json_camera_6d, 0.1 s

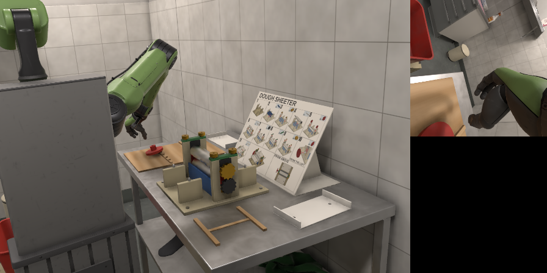R -292 -4 1664, 27 67 70, -83 -20 51, 41, tips 15 19 124, 24 75 126, 7 75 125, -10 40 66. Base. Camera 533, -6 -96 -28
{"arm": {"position": [-0.292, -0.004, 1.664], "rotation": [-0.484, 0.718, -0.500, -0.833, -0.204, 0.514], "gripper": 0.041, "thumb": [0.015, 0.019, 0.124], "index": [0.024, 0.075, 0.126], "middle": [0.007, 0.075, 0.125], "ring": [-0.010, 0.040, 0.066]}, "base": [0.000, 0.000, 0.000]}

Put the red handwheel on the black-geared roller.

{"arm": {"position": [-0.287, 0.001, 1.668], "rotation": [-0.537, 0.608, -0.585, -0.815, -0.194, 0.546], "gripper": 0.041, "thumb": [0.015, 0.019, 0.124], "index": [0.024, 0.075, 0.126], "middle": [0.007, 0.075, 0.125], "ring": [-0.010, 0.040, 0.066]}, "base": [0.000, 0.000, 0.000]}
